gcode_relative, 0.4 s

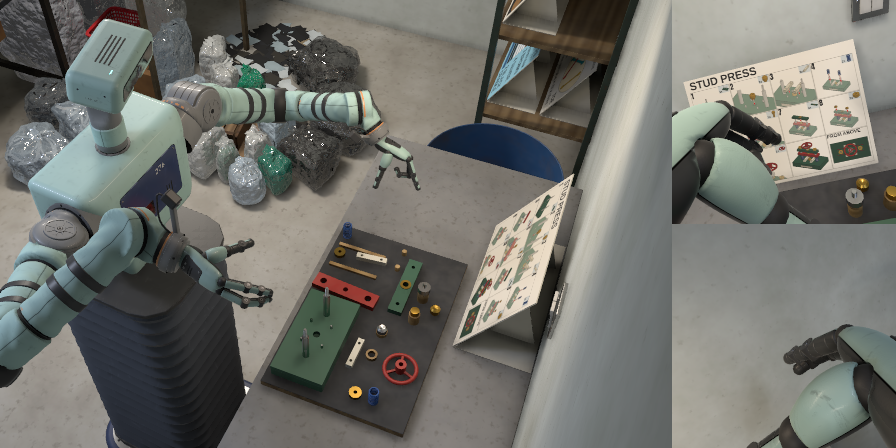R 464 -218 662, 65 70 -28, 71 -69 -9, 81, tips 13 -10 103, 18 89 104, 3 90 105. L 472 372 308, 23 -47 -85, -93 -35 -6, 60, tips 13 11 103, 13 -88 104, 5 -37 63. Base. Camera 892 -830 1608, -29 60 -75, 90 44 1

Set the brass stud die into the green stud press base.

T1 G91 G1 X-0.2 Y-0.9 Z0.1
T2 G91 G1 X18.3 Y-78.2 Z-64.1 A20.6 B10.2 C-9.6 S60.0
